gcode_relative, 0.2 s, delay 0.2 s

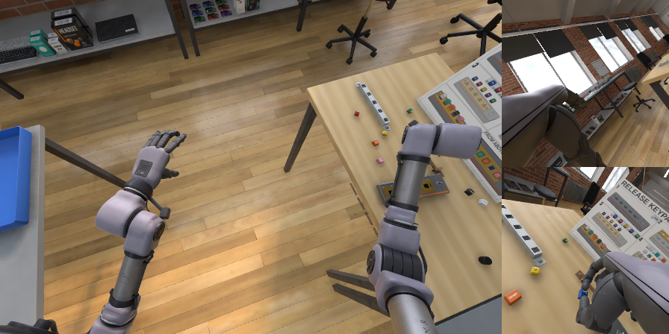R 616 -444 60, 0 1 -100, 74 -67 0, 4, tips 15 31 108, 22 55 110, 5 45 63, -12 43 55, -28 40 51. L 428 271 108, 63 -10 -77, -77 5 -63, 96, tips 15 12 123, 26 -105 124, 5 -106 125, -16 -106 122, -40 -102 103. Base. Camera 215 11 683, 36 7 -93, 20 -98 0

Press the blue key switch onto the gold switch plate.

T1 G91 G1 X-0.5 Y4.6 Z0.1 A-0.2 B0.1 C-8.1 S0.0
